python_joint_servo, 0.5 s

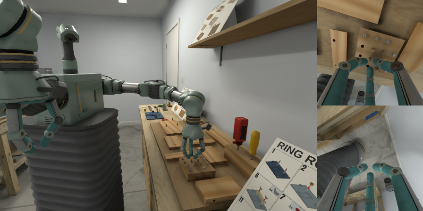R joints 23 102 10 129 -111 137 -63, 251 -419 315, 0 0 -100, -59 -81 0, 16, tips 0 -16 147, 14 8 146, -14 8 146. L joints 88 -3 -95 50 -120 102 -4, 598 -38 95, 0 0 -100, 91 -42 0, 16, tips 0 16 147, 14 -8 146, -13 -8 146. Torso joints 404. Base. Camera 558 -668 462, -16 96 -22, 99 17 -1
right.servo_j([0.395, 1.783, 0.177, 2.250, -1.938, 2.385, -1.101])
right.gripper.move(0.016)
right.move_thumb(0.000, -0.016, 0.147)
right.move_index(0.014, 0.008, 0.146)
right.move_middle(-0.014, 0.008, 0.146)
left.servo_j([1.544, -0.050, -1.659, 0.877, -2.093, 1.787, -0.067])
left.gripper.move(0.016)
left.move_thumb(0.000, 0.016, 0.147)
left.move_index(0.014, -0.008, 0.146)
left.move_middle(-0.013, -0.008, 0.146)
torso.move(0.404)
base.move(0.000, 0.000, 0.000)

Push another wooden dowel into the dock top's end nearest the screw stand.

right.servo_j([0.394, 1.784, 0.177, 2.249, -1.938, 2.385, -1.101])
right.move_thumb(0.000, -0.016, 0.146)
left.servo_j([1.521, -0.043, -1.660, 0.885, -2.102, 1.768, -0.046])
left.move_thumb(0.000, 0.016, 0.146)
left.move_index(0.013, -0.008, 0.147)
